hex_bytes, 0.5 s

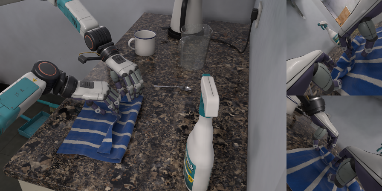R -103 547 686, 37 93 6, 91 -38 15, 28, tips 15 26 122, 21 69 123, 4 69 123, -12 70 120, -28 72 108. L -46 546 760, 26 93 -27, -64 38 67, 39, tips 15 -20 122, 21 -75 123, 4 -75 123, -13 -75 119, -28 -77 107. Camera 574, 0 59 81, 100 -1 0

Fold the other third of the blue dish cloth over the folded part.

8107DC7FCC607FD7F2B118008008008008008008008008008008008008008008007EE8CA7CC39C7F67EE921800800800800800800800800800800800800800800800
